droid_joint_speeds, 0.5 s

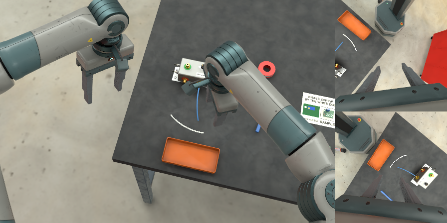R joints 93 -2 -86 59 -89 95 -65, 691 90 142, 0 0 -100, 80 60 0, 62. L joints 109 46 -105 85 -72 104 -84, 603 373 199, -25 8 -96, -81 52 26, 78. Torso joints 695. Camera 248 29 1133, 36 16 -92, 39 -92 -1

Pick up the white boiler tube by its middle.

[-0.07, -0.11, -0.04, -0.05, -0.05, -0.07, 0.68, 0.66, -0.01, -0.17, -0.12, -0.31, 0.18, 0.04, 0.51, 0.50, 0.000]
